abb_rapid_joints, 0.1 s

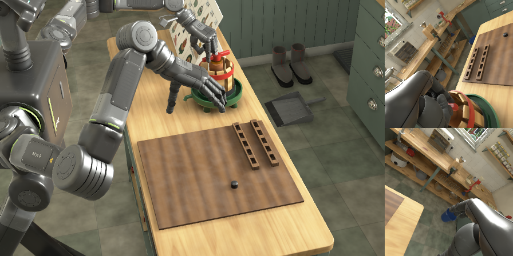R joints 111 44 -64 101 -102 104 -134, 457 -204 514, 7 -5 -100, 99 9 7, 96, tips 15 -12 123, 21 106 124, 4 106 125, -13 107 122, -28 104 102. L joints 57 85 -62 82 122 -48 -50, 462 509 201, 15 -9 -98, -84 51 -18, 0, tips 21 -44 80, 16 -54 126, 6 -44 74, -10 -40 66, -23 -39 60. Torso joints 382. Base. Camera 524 -1361 1357, -5 79 -62, 100 4 -4
T_ROB_R: MoveAbsJ [111.0,44.3,-63.5,101.2,-101.5,103.8,-134.0], vmax, fine, tool0;
T_ROB_R: g_MoveTo 96.0;
T_ROB_R: Set_thumb [15.0,-12.0,123.1];
T_ROB_R: Set_index [21.1,105.6,124.2];
T_ROB_R: Set_middle [4.0,106.3,125.3];
T_ROB_R: Set_ring [-12.5,106.7,121.6];
T_ROB_R: Set_little [-28.1,104.4,102.2];
T_ROB_L: MoveAbsJ [56.7,85.2,-62.2,81.5,122.5,-48.2,-50.4], vmax, fine, tool0;
T_ROB_L: g_MoveTo 0.0;
T_ROB_L: Set_thumb [20.6,-43.9,80.3];
T_ROB_L: Set_index [16.2,-54.0,126.3];
T_ROB_L: Set_middle [6.2,-43.7,74.2];
T_ROB_L: Set_ring [-10.3,-39.8,66.3];
T_ROB_L: Set_little [-22.7,-39.2,60.0];
Set_torso [382.4];
Set_base [0.0,0.0,0.0];

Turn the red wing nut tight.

T_ROB_R: MoveAbsJ [111.0,44.3,-63.5,101.1,-101.6,103.7,-134.0], vmax, fine, tool0;
T_ROB_R: Set_thumb [14.9,-12.0,123.1];
T_ROB_L: MoveAbsJ [56.0,84.4,-60.8,72.2,127.6,-53.9,-59.1], vmax, fine, tool0;
T_ROB_L: Set_thumb [20.6,-44.0,80.4];
T_ROB_L: Set_index [16.4,-52.5,126.0];
T_ROB_L: Set_middle [6.6,-43.7,74.0];
T_ROB_L: Set_little [-22.7,-39.2,59.9];
